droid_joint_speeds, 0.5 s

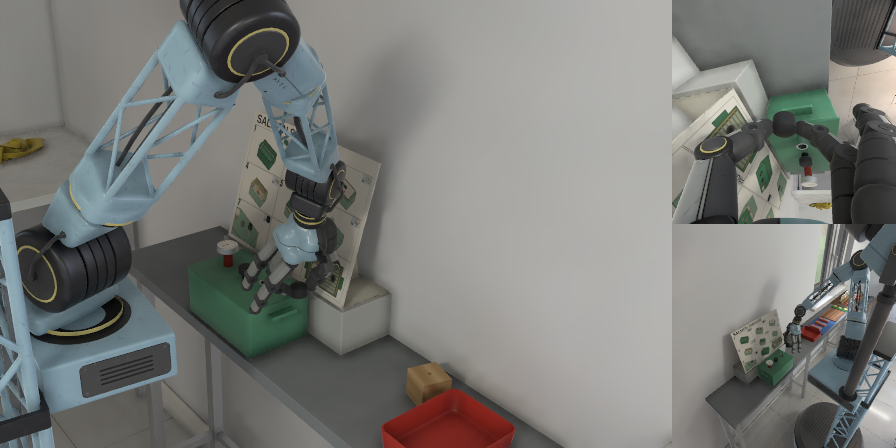R joints 65 37 71 139 -36 27 -139, 492 51 162, 8 32 -94, -99 15 -3, 26, tips 0 -25 175, 30 98 175, 0 24 177, -30 95 176. Torso joints 562. Camera -201 -1145 929, 49 76 -42, 85 -53 3

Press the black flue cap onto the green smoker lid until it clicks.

[-0.34, -0.11, -0.01, 0.07, 0.04, -0.13, 0.18, 0.93, 0.000, 0.000, 0.000, 0.000, 0.000, 0.000, 0.000, 0.000, 0.000, 0.000, 0.000, 0.000, 0.002]
